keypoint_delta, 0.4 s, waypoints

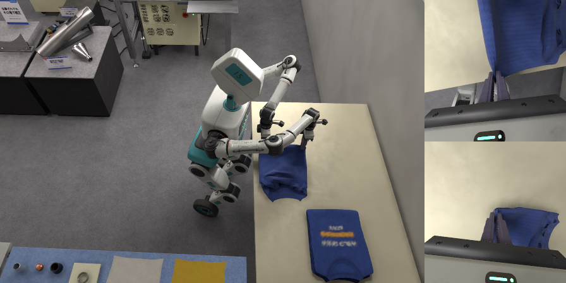R 502 1555 1022, 0 99 -12, -5 -12 -99, 7. L 266 1555 1034, -1 99 -12, -5 -12 -99, 8. Base. Camera 2446, -2 83 56, 100 2 0

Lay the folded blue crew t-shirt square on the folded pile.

R500400500500499496500500505 L501400500499500505499499496 B500500500
